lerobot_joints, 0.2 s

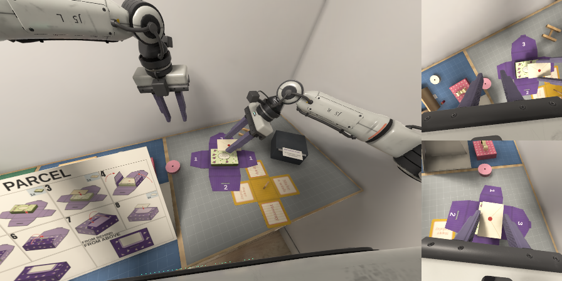R joints 66 48 -67 97 -82 70 -43, 494 -116 953, 5 57 -82, 100 -10 0, 57. L joints 118 17 -115 81 -65 73 51, 539 69 1059, 13 -6 -99, -9 -99 4, 44. Torso joints 397. Base. Camera 148 -8 1364, 66 -7 -75, -11 -99 0
{"right_j1.pos": 65.5, "right_j2.pos": 48.1, "right_j3.pos": -66.7, "right_j4.pos": 96.8, "right_j5.pos": -82.2, "right_j6.pos": 69.7, "right_j7.pos": -42.8, "right_grip.pos": 45, "left_j1.pos": 118.2, "left_j2.pos": 17.4, "left_j3.pos": -115.0, "left_j4.pos": 81.0, "left_j5.pos": -65.2, "left_j6.pos": 73.2, "left_j7.pos": 51.1, "left_grip.pos": 35, "t1.pos": 397.3, "forward.pos": 0.0, "left.pos": 0.0, "turn_left.pos": 0.0}

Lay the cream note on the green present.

{"right_j1.pos": 66.0, "right_j2.pos": 48.0, "right_j3.pos": -67.2, "right_j4.pos": 96.5, "right_j5.pos": -81.8, "right_j6.pos": 69.8, "right_j7.pos": -43.2, "right_grip.pos": 42, "left_j1.pos": 118.2, "left_j2.pos": 17.4, "left_j3.pos": -115.0, "left_j4.pos": 81.0, "left_j5.pos": -65.2, "left_j6.pos": 73.1, "left_j7.pos": 51.0, "left_grip.pos": 35, "t1.pos": 397.5, "forward.pos": 0.0, "left.pos": 0.0, "turn_left.pos": 0.0}
